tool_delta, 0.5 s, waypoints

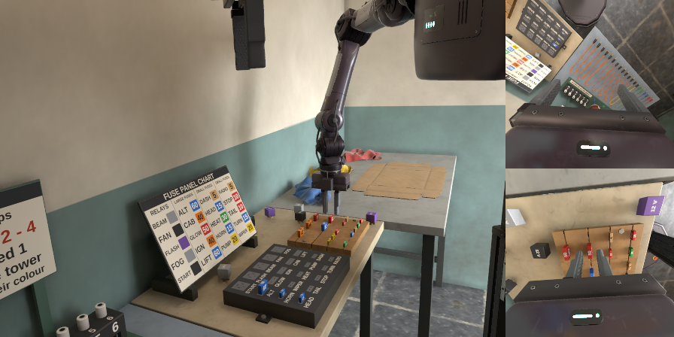R 227 437 1187, 0 100 0, 88 0 -48, 26. L -4 -18 536, 0 100 0, 16 0 -99, 110. Base. Camera 498, -1 24 97, 100 5 0

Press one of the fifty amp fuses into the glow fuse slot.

R500500516500500500500 L500500500500500500500 B500500500
